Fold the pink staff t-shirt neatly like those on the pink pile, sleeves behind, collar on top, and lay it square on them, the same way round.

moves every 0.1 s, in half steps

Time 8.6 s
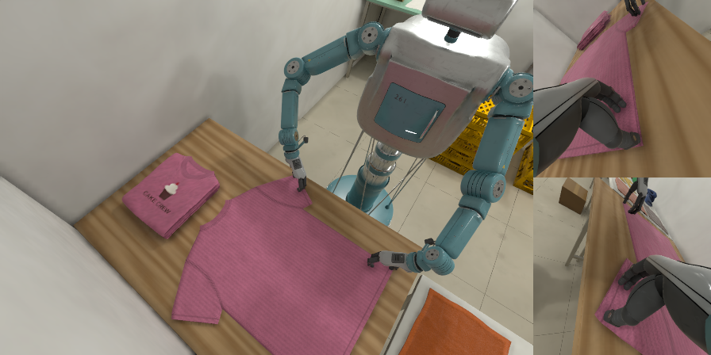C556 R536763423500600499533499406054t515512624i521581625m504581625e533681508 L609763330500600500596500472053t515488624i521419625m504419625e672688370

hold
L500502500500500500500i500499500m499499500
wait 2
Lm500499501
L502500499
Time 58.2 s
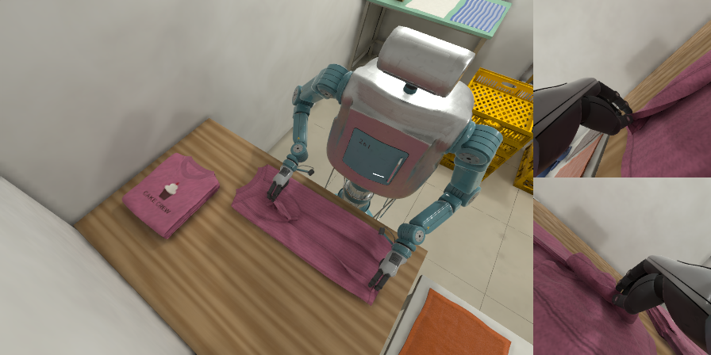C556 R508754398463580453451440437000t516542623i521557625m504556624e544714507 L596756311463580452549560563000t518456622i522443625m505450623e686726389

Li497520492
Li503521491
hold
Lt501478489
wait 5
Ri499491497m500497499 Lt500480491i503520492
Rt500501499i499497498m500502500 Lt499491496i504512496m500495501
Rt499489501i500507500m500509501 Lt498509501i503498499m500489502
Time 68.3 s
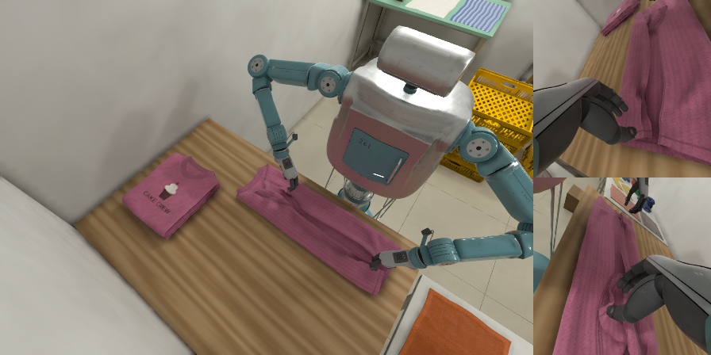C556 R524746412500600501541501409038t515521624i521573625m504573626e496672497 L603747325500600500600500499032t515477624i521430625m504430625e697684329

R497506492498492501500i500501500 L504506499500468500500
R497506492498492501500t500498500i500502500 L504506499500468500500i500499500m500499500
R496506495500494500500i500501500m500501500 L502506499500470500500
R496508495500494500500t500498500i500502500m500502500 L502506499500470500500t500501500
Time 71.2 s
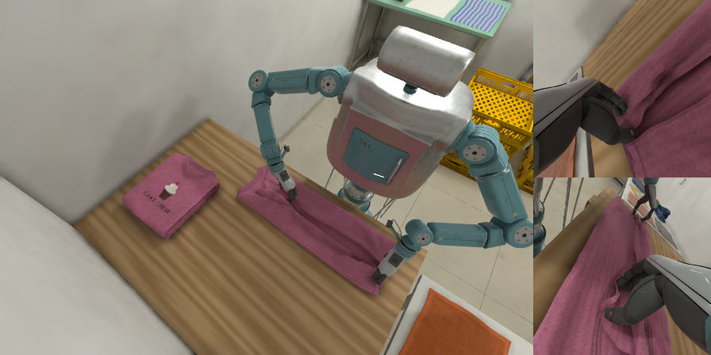C556 R522760408500600500556500417048t515516624i521578625m504578625e497684491 L605761323500600499565500576035t514478624i521428625m504428625e694703340

R500502500
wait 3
Rt500502500i500498500m500497500 Lt501499500i500501500m500501500
Rt500506500i500497500m500498500 Lt501495499i500503499m500502499
Rt500511499i500493499m500497499 Lt501500500i500501500m500501500
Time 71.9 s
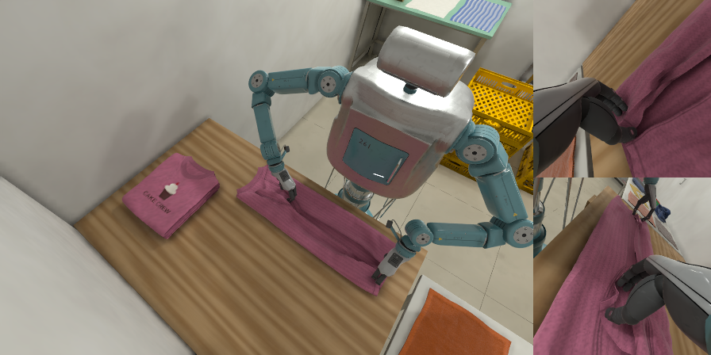C556 R523760408500600500556500417044t515518624i521576625m504577625e497684491 L605761323500600499565500576033t515476624i521429625m504429625e694703340

Rt501515498i500491499m500495499 Lt500497500i500502500m500501500
Rt501510498 Lt500494499i500504500m500502500
Rt500503500m500496500 Lt500491498i500506499m500503499
Ri500499500 Lt501491498i500506499m500504499
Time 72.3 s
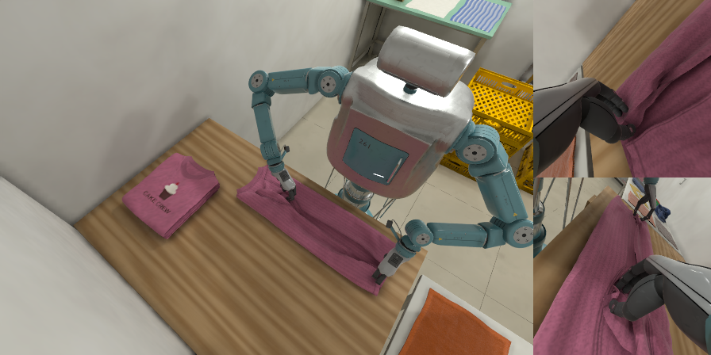C556 R522760408500600500556500417025t516530623i521568624m504572624e497684491 L605761323500600499565500576024t515470623i521433625m504431625e694703340

Rt499496501i500501501 Lt501493499i500505499m500504499
Rt499495501i500503501m500501501 Lt500494499i500504499m500504500
Rt499495501i500502501m500500501 Lt500494499i500505499m500504500
Rt500499500i500498500m500498500 Lt500495499
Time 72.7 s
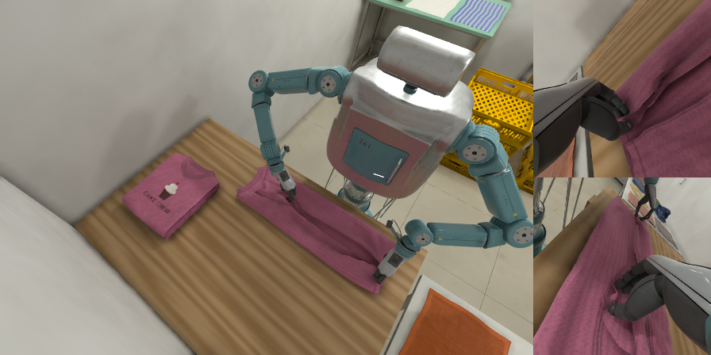C556 R522760408500600500556500417031t515525624i521570625m504571625e497684491 L605761323500600499565500576010t516462622i521439624m504436624e694703340

Rt500503500i500498500m500499500 Lt500495499i500504499m500503499
Rt501509498i500495499m500498499
Rt501514497i500492498m500496499 Lt500500501i500501500m500502500
Rt501512497i500492498 Lt500499500i500502500
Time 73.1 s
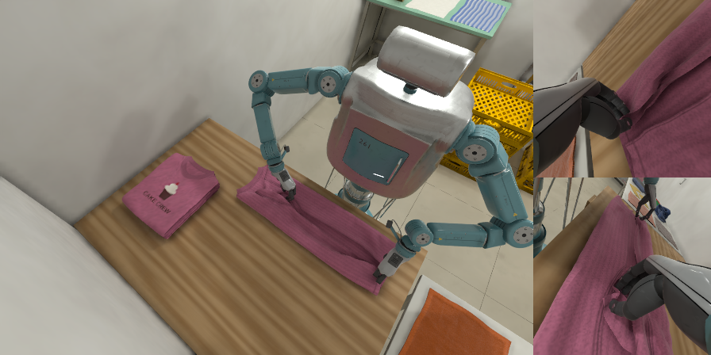C556 R522760408500600500556500417019t516533623i521564624m504568625e497684491 L605761323500600499565500576006t516460622i521441623m504438624e694703340

Rt500508498m500496499 Lt500497499i500504500m500503500
Rt500505499i500496499m500497499 Lt501495498i500505499m500503499
Lt501494498i500505499m500504499
Rt500504499i499496499m500497500
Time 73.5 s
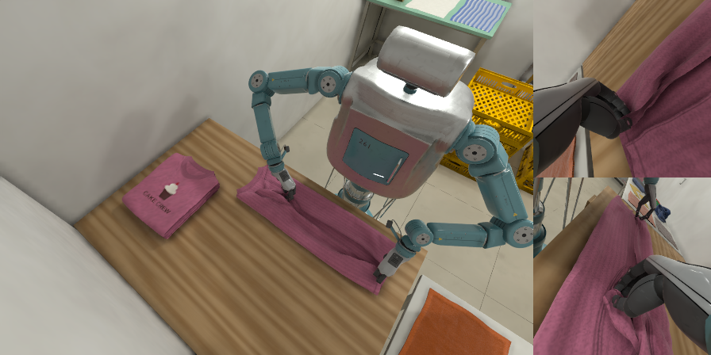C556 R522760408500600500556500417006t516541621i521559623m504564624e497684491 L605761323500600499565500576003t516460622i521443624m504440624e694703340

Lt500494498i499505498
Rt500503500i500497500m500498500
Rm500498500 Lt500493498m500503499
Rt501504500i500497500m500498500
Rt501505499i500496499m500497500
Ri500495499m500497500 Lt501494498
Rt501506498i500494498m500497499
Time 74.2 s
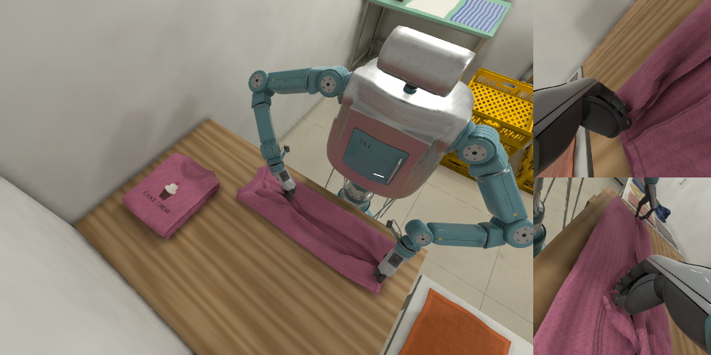C556 R522760408500600500556500417001t516542622i521557624m504559624e497684491 L605761323500600499565500576002t516459622i520442624m504441624e694703340

Li500506498
Ri499494498m500498500
Rm500498500
hold
Rt501507498i500493498
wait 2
Rt501508497m500498499
hold
Ri499492498
R500498500 L500498500
R499488498 L499492498
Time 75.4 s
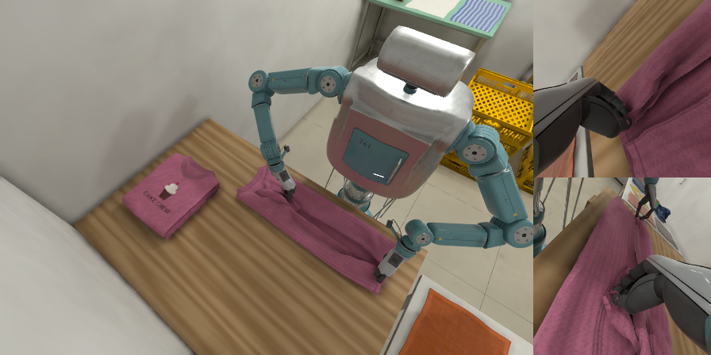C556 R523760408500600500556500417000t516542622i521557625m504557623e497684491 L605761323500600500565500576002t516459622i521443624m504441624e694703340

R496478498m500498500 L498484497
R495474497 L496478495
R496472495t501509497i500492497 L496476495
R496472495 L496478495
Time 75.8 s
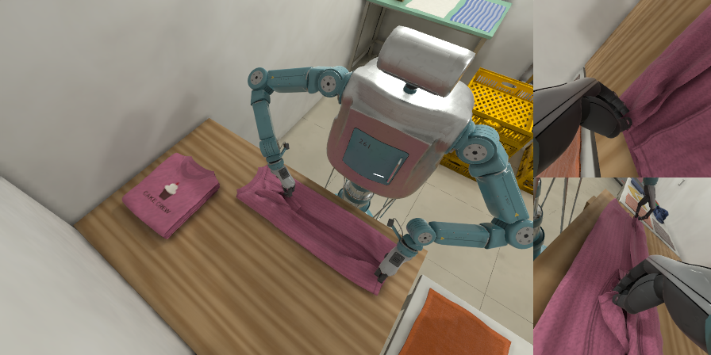C556 R522754407500600500556500417000t516542623i521557625m504556624e496682492 L604756323500600499565500576002t516459622i521443624m504441624e693702339

R498474497 L498480497
R498484497i499491497m500498500 L498488497
R499494498 L499496498
Rt501509497
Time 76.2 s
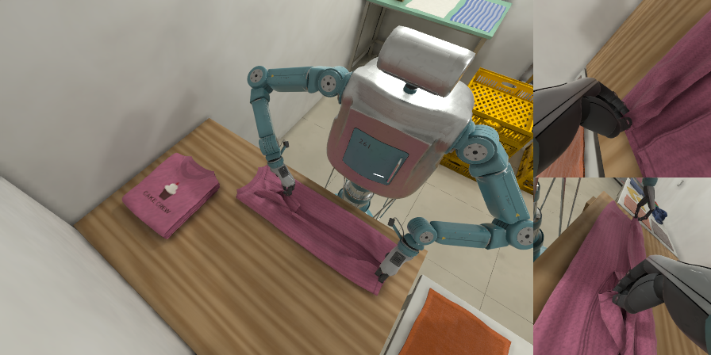C556 R521752407500600500556500417000t515542623i521556625m504555624e496680492 L604754322500600500565500576002t516459622i521443624m504441624e693702338

Rt501510497
hold
Rt501510496m500498499
R499496498t501510496i499490496 L500498500
R496490495 L499496498
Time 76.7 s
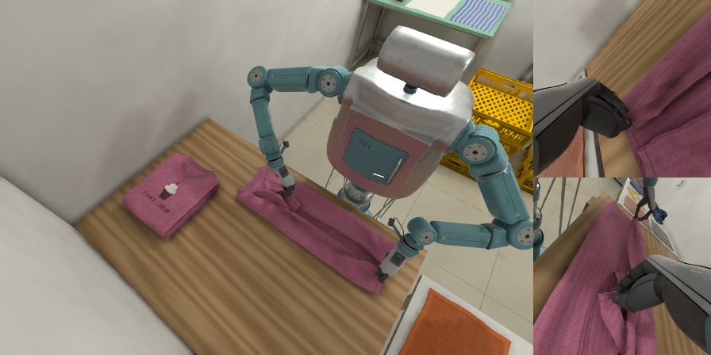C556 R521751406500600500556500417000t515543623i521557625m504554624e496680492 L604754322500600500565500576002t516459622i521443624m504441624e693702338

R491480492 L498494494
R487470487500502500500 L495492491
R484464482500504500500 L493488491
R480458478500504500500 L491486489
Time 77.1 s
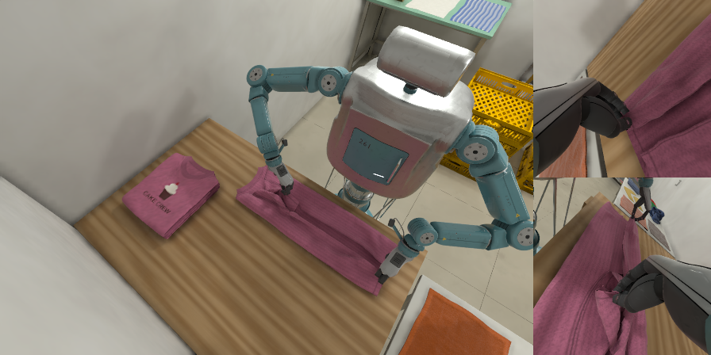C556 R519746404500600500555500416000t515543623i521557625m504554624e495679491 L603752321500600499565500576002t516459622i521443624m504441624e692702337

R477458474500504500500 L490486487
R476458473e490494485 L490488487
R475460471500504500500e490494480 L490490487
R474462470500506500500 L489488486
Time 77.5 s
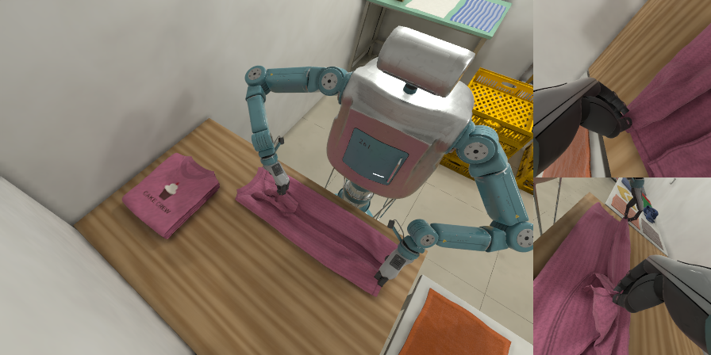C556 R514737398500600500553500415000t515543623i521557625m504553623e493678488 L601750318500600499565500576002t516459622i521443624m504441624e690701336

R474462470500506500500 L489488486
R473462468500506500500 L489488486
R471464467500508500500 L488490484
R470466465500508500500 L488490484
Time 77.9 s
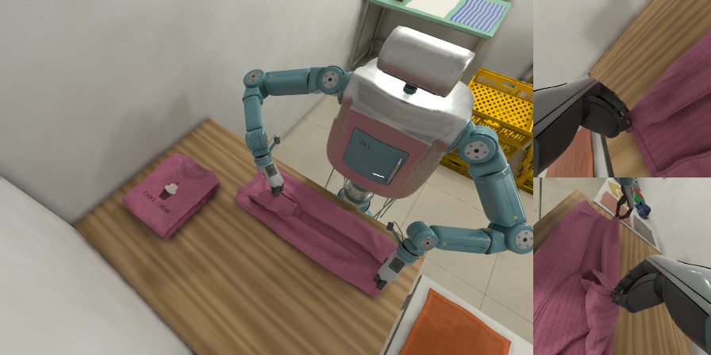C556 R508729392500600500548500412000t515543623i521557625m504553623e492679482 L598747315501600500565500576002t516459622i521443624m504441624e687702334

R467470465500508500500 L488490484
R469476463500508500500 L488494484
R468482462498508501500 L486498483
R466486460498510501500 L486500483503500498500
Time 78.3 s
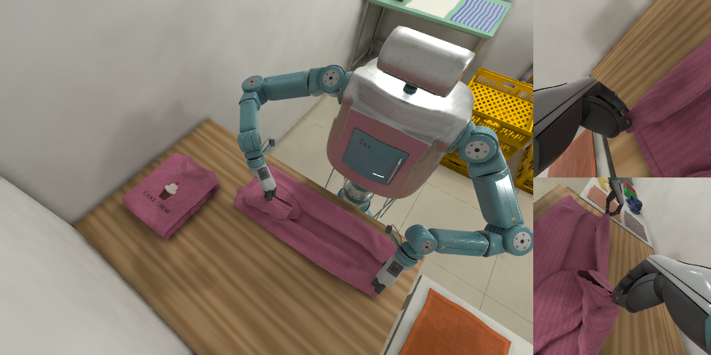C556 R501723384500600500543500410000t515543623i521557625m504553623e490680475 L595746311500600500565500576002t516459622i521443624m504441624e685702333

R466488460500512500500 L488500481506500495500
R467490457500512500500 L486500483506500495500
R466492456501512502500 L486502483506500495500e479496486
R466496456498512501500 L486504483506500495500
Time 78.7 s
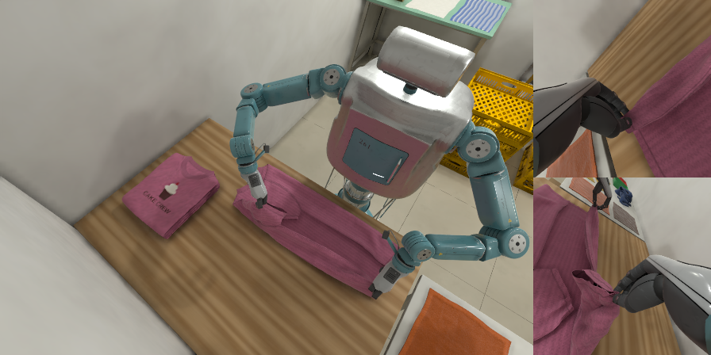C556 R494721375500600500535500406000t515543623i521557625m504553623e489682466 L593746308504600504565494576002t516459622i521443624m504441624e680702331

R466498456498512501500 L488502481506500495500
R466500456498514501500 L488504484506500495500
R467504457498516501500 L488506484509500495500
R468510459497518502500 L488506484508500494500
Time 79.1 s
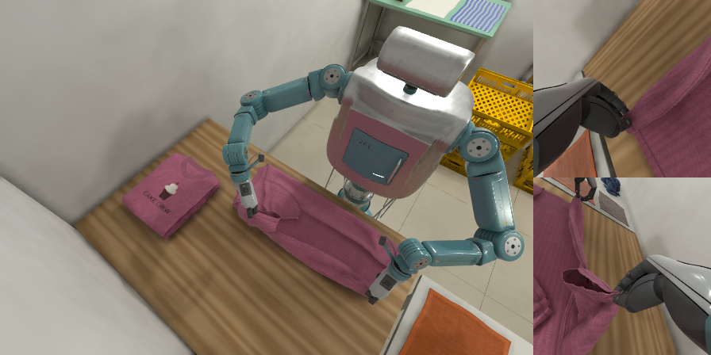C556 R486721366500600500526500403000t515543623i521557625m504553623e490684458 L590747304508599510564488575002t516459622i521443624m504441624e675702329

R466518460495518504500 L489508483508500494500
R466522460495518504500 L488510484508500494500
R469526461497518502500 L488510484508500494500
R470528462497518502500 L488510484508500494500
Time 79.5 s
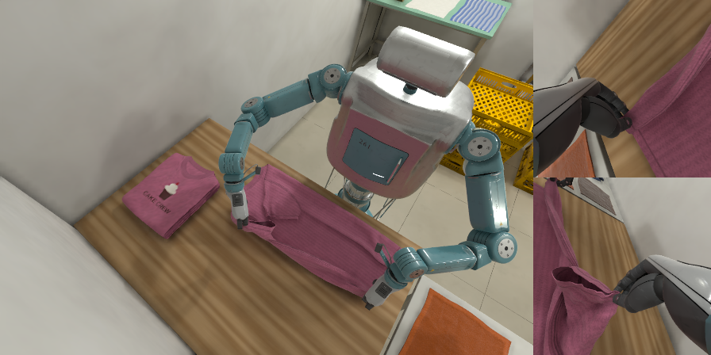C556 R479726357498600497513498401000t515543623i521557625m504553623e491686451 L588749301513598516564480574002t516459622i521443624m504441624e669702327

R472530464497518502500 L490510485508500494500
R473532465495520504500 L490510487508500494500
R475534468495520504500 L490510487506500495500
R477538470496518501500 L491510489505500496500
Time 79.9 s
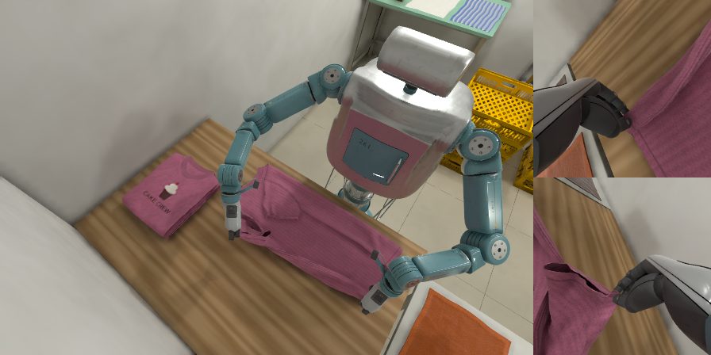C556 R473733350496600495499495400000t515543623i521557625m504553623e493689444 L586751299517596521563473573002t516459622i521443624m504441624e663702326

R478540472496518501500 L491510489505500496500t501493498
R478544472496518501500 L491512489505500496500
R479546473497518502500 L491512489506500495500
R480546475497518502500 L491514489506500495500m500503499
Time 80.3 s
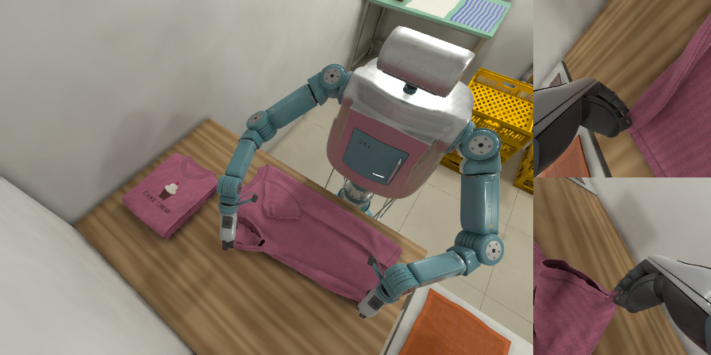C556 R468742344495600493485493401000t515543623i521557625m504553623e497692438 L584754296520595525562468572002t516459622i521443624m504441624e658702326

R483544478497516502500 L490514487506500495500
R485540481498512501500 L491514489506500495500i500506498
R489534486498508501500 L493512491505500496500
R493524491 L495510494503500498500
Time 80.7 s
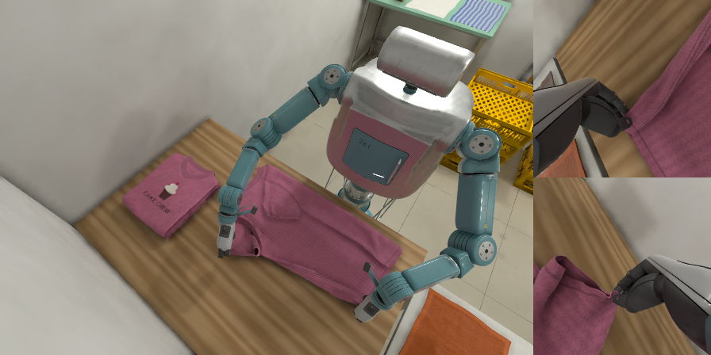C556 R465750339493600493476491403000t514543623i521557625m504553623e501694432 L582756294523593529560463570002t516459622i521443624m504442624e653701325

R495514494500502500500 L498506497
R498506497 L499502498
L499500498500500500500
L500500500
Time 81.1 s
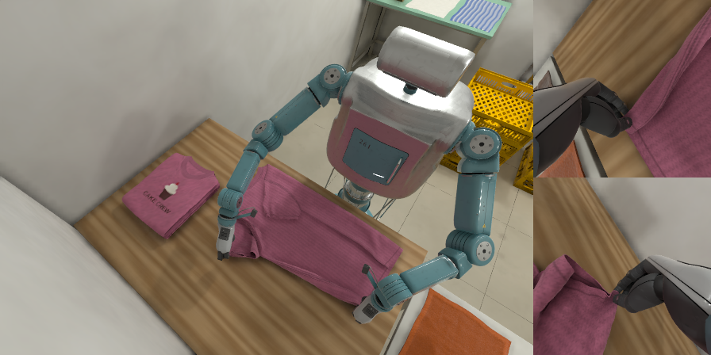C556 R465752339493600493476491403000t514543623i521557625m504553623e502694430 L582757294524592530560462570002t516459622i521443624m504442624e652701325

hold
hold
hold
R501490502
R502480503500498500500e489488509 L500498500
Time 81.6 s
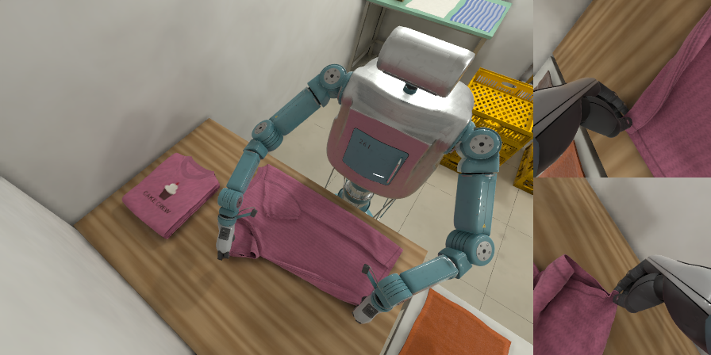C556 R465752339493600493476491403000t514543623i521557625m504553623e502694430 L582757294524592530560462570002t516459622i521443624m504442624e652701325

R504468505500494500500e484484512 L500496500498500501500
R506458508502490499500 L501496502
R509452511502490499500 L502496503497500502500
R511446514502488499500 L501492502497500502500
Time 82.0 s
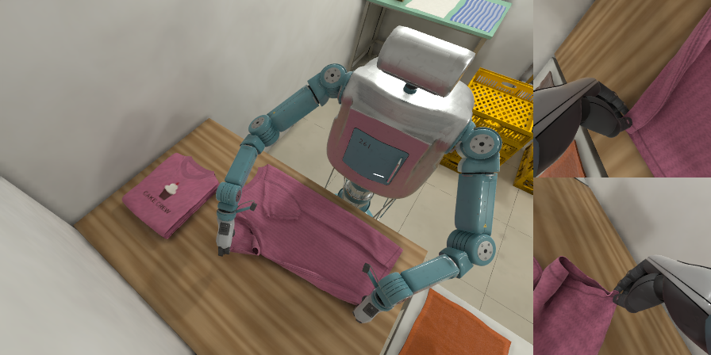C556 R466743340494600493481492402000t514543623i521557625m504553623e498691434 L582756294523593529561463570002t516459622i521443624m504442624e653701325

R514446517502488499500 L504492502497500502500
R513450520503488500500 L502492503497500502500
R517454522503488500500 L502494503497500502500
R520456525502486499500 L504492505495500504500
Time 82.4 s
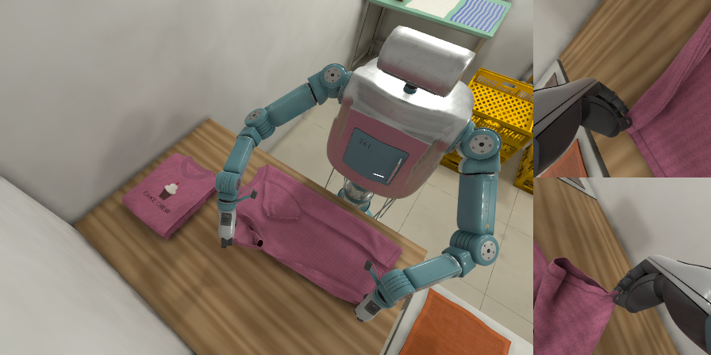C556 R469733344494600494490493401000t515543623i521557625m504553623e495688440 L582755294521594527561466571002t516459622i521443624m504442624e655701325

R522456528502486499500 L505492506495500504500
R523458533503486498500 L505492506494500505500
R526460536503484498500 L505494506494500505500
R530464538504484499500 L506494508495500504500
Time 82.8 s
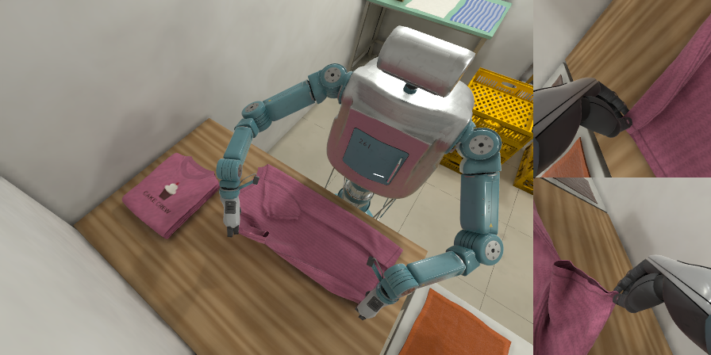C556 R474724351496600495501495400000t515543623i521557625m504553623e492685447 L583753296518596522562472573002t516459622i521443624m504442624e659702326

R531470539503486500500 L506494508495500504500
R532476541502486499500 L506494508494500505500
R530482542503484498500 L507494509492500506500
R530484542505482496500 L509496511492500506500
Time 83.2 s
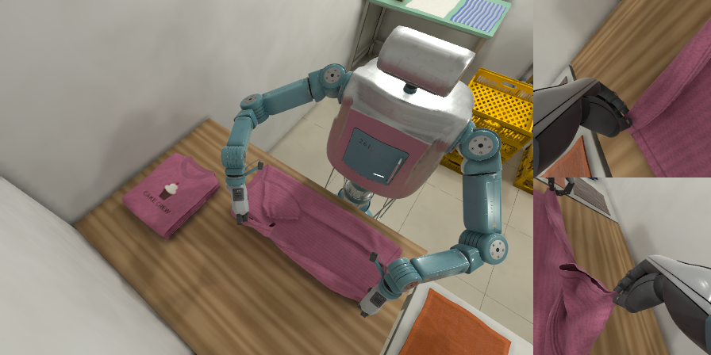C556 R481718360496600496512497401000t515543623i521557625m504553623e490683455 L585752297514597518563477574002t516459622i521443624m504442624e664702327

R534486544505480496500 L509496511491500507500
R536488546505482496500e493486536 L509496511491500507500
R536492546505482496500 L507498512491500507500m501503499
R533496545503482498500 L507498509491500507500i500507498
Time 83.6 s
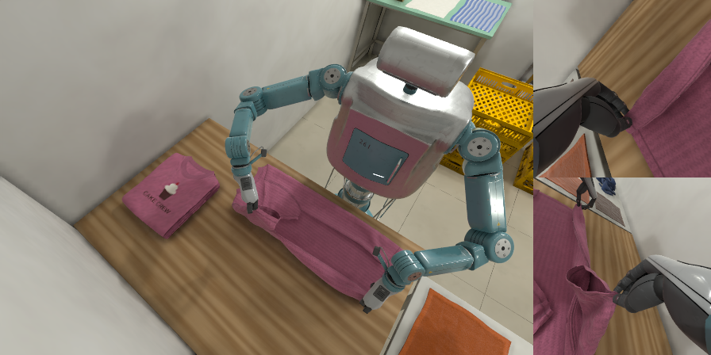C556 R489716370499600499525499403000t515543623i521557625m504553623e489681462 L586751299509599511564486575002t516459622i521443624m504442624e669703328

R533502545503484498500 L507500509492500506500
R533508545502486499500 L507502509494500505500t500492497
R533516543500488500500 L507502509492500506500m500504499e519496505
R533522543500488500500 L507502509492500506500
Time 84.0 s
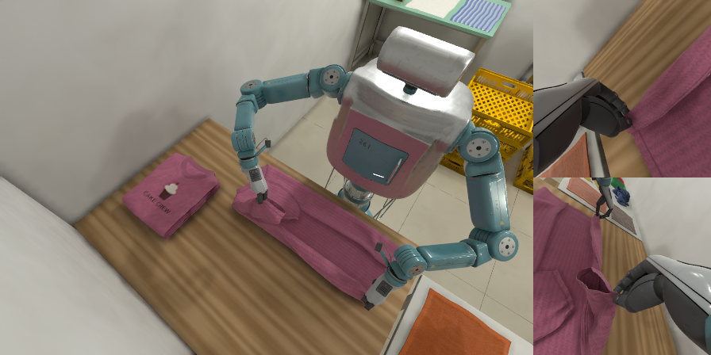C556 R496717379499600500535500406000t515543623i521557625m504553623e489680471 L588752301504600505565493576001t516459622i521443624m505442625e674704330

R533526543502488499500 L507502509492500506500
R530528542502490499500 L507504509494500505500
R528530539500490500500 L506504508494500505500i499507498
R528532536500492500500 L505504506494500505500
